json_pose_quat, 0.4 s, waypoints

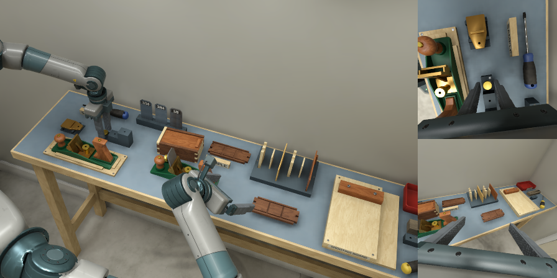R 565 -414 237, 73 -15 -67, -21 -98 0, 128. L 640 217 35, 0 0 -100, 96 28 0, 40. Base. Camera -80 -747 1200, 58 38 -72, 59 -81 4
{"right": {"position": [0.565, -0.414, 0.237], "rotation": [0.042, 0.909, -0.096, 0.403], "gripper": 0.128}, "left": {"position": [0.640, 0.217, 0.035], "rotation": [0.002, 0.601, 0.799, 0.000], "gripper": 0.040}, "base": [0.000, 0.000, 0.000]}

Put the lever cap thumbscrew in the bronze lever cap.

{"right": {"position": [0.565, -0.415, 0.236]}, "left": {"position": [0.639, 0.218, 0.034], "gripper": 0.000}}
